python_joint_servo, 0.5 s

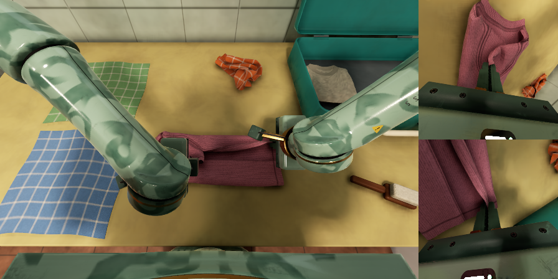R joints 129 26 -147 141 -163 72 22, 426 -173 805, 49 0 -87, 87 0 49, 3. L joints 113 10 -124 140 -163 101 17, 369 66 812, 50 -1 -87, 87 -1 50, 2. Torso joints 220. Base. Head 0 60. Camera 186 0 1236, 50 0 -87, 0 -100 0
right.servo_j([2.251, 0.447, -2.561, 2.464, -2.846, 1.254, 0.387])
right.gripper.move(0.003)
left.servo_j([1.971, 0.177, -2.156, 2.451, -2.848, 1.769, 0.293])
left.gripper.move(0.002)
torso.move(0.220)
base.move(0.000, 0.000, 0.000)
head.move(0.002, 1.048)

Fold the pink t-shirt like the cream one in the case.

right.servo_j([2.233, 0.464, -2.548, 2.470, -2.845, 1.271, 0.364])
right.gripper.move(0.020)
left.servo_j([2.117, 0.068, -2.260, 2.455, -2.724, 1.561, 0.513])
left.gripper.move(0.020)
torso.move(0.223)
head.move(0.003, 1.048)
